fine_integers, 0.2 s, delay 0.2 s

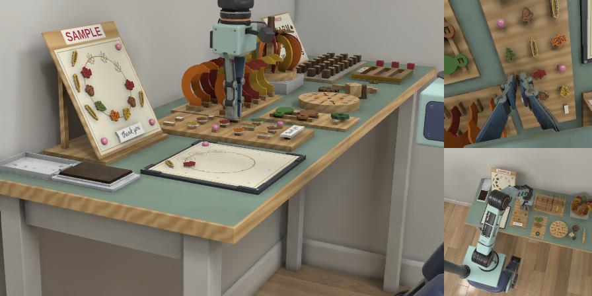R 544 -150 40, 0 -1 -100, -2 100 -1, 10. Base. Camera -104 1221 401, 42 -86 -28, -90 -45 2
54361,-14982,3999,-298,31410,-81,954,0,0,0

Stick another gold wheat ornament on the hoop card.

53974,-13882,5306,-571,31405,-80,650,5,-14,0
